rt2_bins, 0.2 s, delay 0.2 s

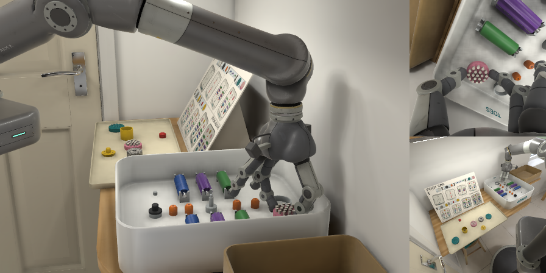R 754 264 85, 7 -2 -100, -96 26 -7, 46, tips 0 -36 176, 30 117 164, 0 33 178, -30 114 165. Base. Camera 1129 -534 539, -55 77 -34, 81 58 0

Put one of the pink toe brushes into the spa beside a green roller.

0 128 127 122 128 128 128 203 128 128 128 128 128 128 128 128 128 128 128 128 128 128 128
